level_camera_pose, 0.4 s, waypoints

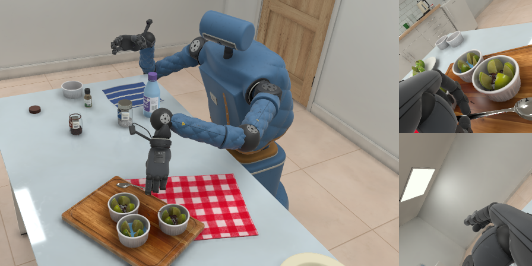R -220 675 1620, 26 -15 -95, -97 -7 -25, 96, tips 17 -13 122, 29 106 123, 6 107 125, -18 107 121. L -68 875 980, -5 100 -3, -9 3 100, 0, tips 17 -35 108, 24 -52 109, 6 -45 65, -13 -42 58. Camera 947, 5 55 83, 100 -9 0
R445669655526485405403493475096t500500500i500500500m500500500r500500500 L483719495495600497491503600000t500500500i500500500m500500500r500500500

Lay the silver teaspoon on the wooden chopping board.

R445669655526485405404493475096 L481729496487599503488496599000t501496498i500504498r500501501
